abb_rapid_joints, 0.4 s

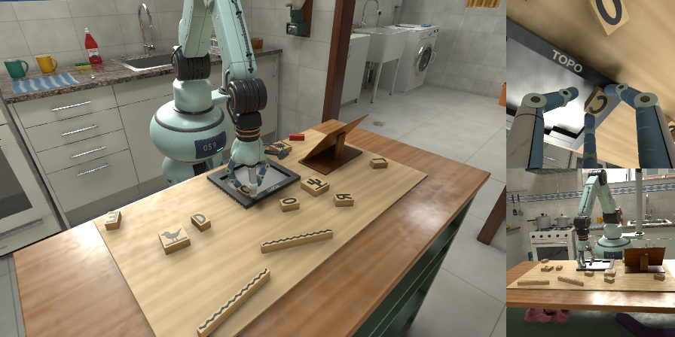R joints 16 30 105 4 37 71, 451 -138 40, 0 0 -100, -1 -100 0, 47, tips 0 -29 145, 29 15 146, -29 15 146. Torso joints 269. Base. Camera 943 -547 496, -64 55 -53, 66 75 -2
MoveAbsJ [16.3,30.0,105.3,3.8,36.7,71.2], vmax, fine, tool0;
g_MoveTo 47.1;
Set_thumb [0.0,-29.2,145.3];
Set_index [29.3,15.1,145.9];
Set_middle [-29.0,14.6,146.0];
Set_torso [269.1];
Set_base [0.0,0.0,0.0];

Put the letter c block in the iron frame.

MoveAbsJ [16.3,30.0,105.3,3.8,36.8,71.2], vmax, fine, tool0;
g_MoveTo 54.1;
Set_thumb [0.0,-40.2,147.3];
Set_index [34.0,19.9,146.9];
Set_middle [-33.4,19.4,147.0];
Set_base [0.0,-0.1,0.0];
